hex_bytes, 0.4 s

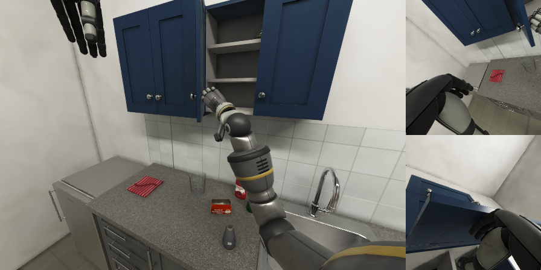R 34 51 586, 9 0 100, -76 -64 7, 40, tips 13 13 104, 18 65 106, 4 66 105, -10 66 102, -23 68 92. L -168 -65 262, 0 100 0, 48 0 -88, 81, tips 13 10 103, 18 -89 104, 3 -89 105, -11 -90 102, -24 -88 86. Camera 1537, 0 31 95, 100 0 0

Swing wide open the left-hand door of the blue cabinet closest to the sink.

AE4A9A7DE8C975E8077EB800800800800800800800800800800800800800800800800800800800800800000800800800800800800800800800800800800800800800
